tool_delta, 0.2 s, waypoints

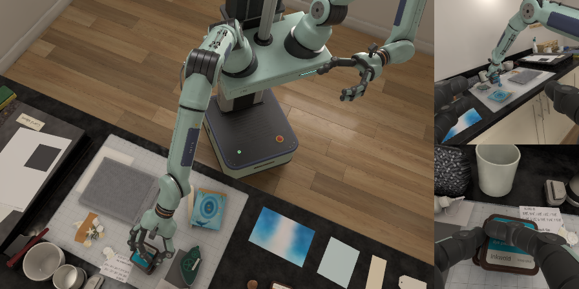R -201 1179 188, -36 71 -61, -91 -11 40, 33, tips 0 -38 175, 15 -16 165, -15 52 178. L 418 933 714, -87 6 -48, -47 14 87, 100, tips 0 62 177, 15 -60 178, -15 -60 178. Camera 2149, 2 89 45, 100 -3 0

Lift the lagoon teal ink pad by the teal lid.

R511499481501501500486t500529491i500500500m500456490 L476484539498501495501t500500500i500500500m500500500
